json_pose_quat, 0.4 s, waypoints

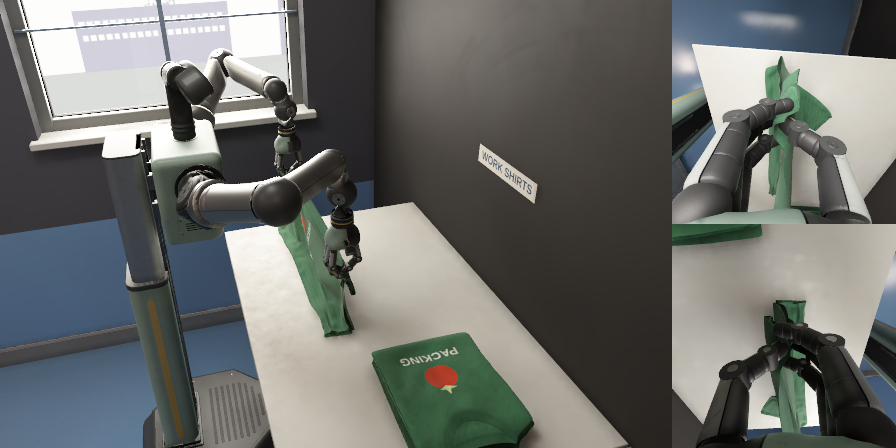R 404 -323 1008, -1 -1 -100, -100 1 1, 1, tips 0 -4 141, 23 -2 141, 0 15 147, -23 3 143. L 387 285 1036, -1 1 -100, 100 -1 -1, 0, tips 0 2 142, 23 1 142, 0 -15 148, -23 -3 144. Base. Camera 61 -1543 1874, 23 84 -49, 96 -27 -2
{"right": {"position": [0.404, -0.323, 1.008], "rotation": [0.005, 0.705, -0.709, 0.000], "gripper": 0.001, "thumb": [0.000, -0.004, 0.141], "index": [0.023, -0.002, 0.141], "middle": [0.000, 0.015, 0.147], "ring": [-0.023, 0.003, 0.143]}, "left": {"position": [0.387, 0.285, 1.036], "rotation": [0.005, -0.710, -0.704, -0.001], "gripper": 0.000, "thumb": [0.000, 0.002, 0.142], "index": [0.023, 0.001, 0.142], "middle": [0.000, -0.015, 0.148], "ring": [-0.023, -0.003, 0.144]}, "base": [0.000, 0.000, 0.000]}

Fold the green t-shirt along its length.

{"right": {"position": [0.426, -0.323, 0.992], "rotation": [0.011, 0.705, -0.709, -0.006], "gripper": 0.000, "thumb": [0.000, 0.010, 0.133], "middle": [0.000, -0.001, 0.141], "ring": [-0.023, -0.002, 0.141]}, "left": {"position": [0.412, 0.285, 1.017], "rotation": [0.012, -0.709, -0.705, 0.007], "thumb": [0.000, -0.013, 0.132], "index": [0.023, 0.003, 0.141], "middle": [0.000, 0.004, 0.141], "ring": [-0.023, 0.003, 0.141]}}
